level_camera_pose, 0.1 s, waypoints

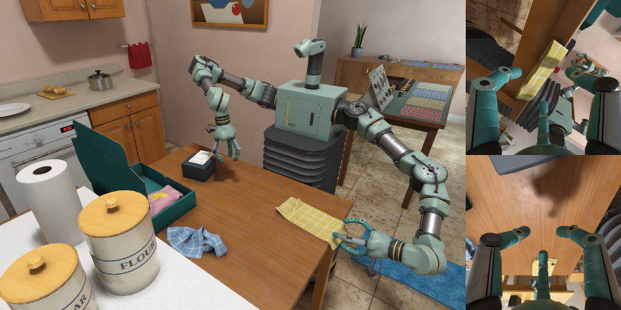R -25 578 995, 14 98 -11, 92 -8 38, 49, tips 0 -33 147, 28 16 146, -28 16 146. L 367 705 675, -70 26 67, -69 -49 -53, 79, tips 0 48 146, 41 -24 147, -41 -24 147. Base. Camera 710, -1 50 87, 100 1 0
R494645499514598489592492538049t500500500i500500500m500500500 L592676419430526567431451447079t500500500i500500500m500500500 B500500500

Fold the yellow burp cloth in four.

R494645499515598488592491538050 L592676419429518568434451444080i501500500m500499500
